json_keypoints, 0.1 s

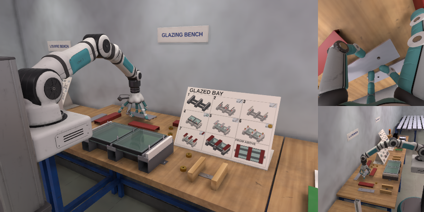R 741 169 40, 0 0 -100, 100 -3 0, 46, tips 0 -34 134, 111 -36 130, 16 24 132, -17 25 132, -110 -35 132. Base. Camera -305 -687 512, 80 52 -30, 54 -84 -2
{"arm": {"points": [741.0, 168.9, 159.8, 707.9, 170.1, 39.8, 774.0, 168.4, 39.8], "thumb": [0.0, -33.8, 134.5], "index": [110.8, -36.1, 129.8], "middle": [16.4, 24.5, 132.2], "ring": [-17.0, 24.7, 132.4], "little": [-109.7, -35.4, 132.2]}, "base": [0.0, 0.0, 0.000]}

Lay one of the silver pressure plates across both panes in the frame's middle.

{"arm": {"points": [727.8, 157.9, 212.5, 702.5, 163.0, 92.5, 752.9, 153.2, 92.4], "thumb": [0.0, -22.0, 128.3], "index": [110.7, -36.1, 130.1], "middle": [12.2, 14.7, 126.7], "ring": [-13.5, 15.3, 127.4], "little": [-112.2, -36.1, 129.7]}, "base": [0.0, -0.1, 0.000]}
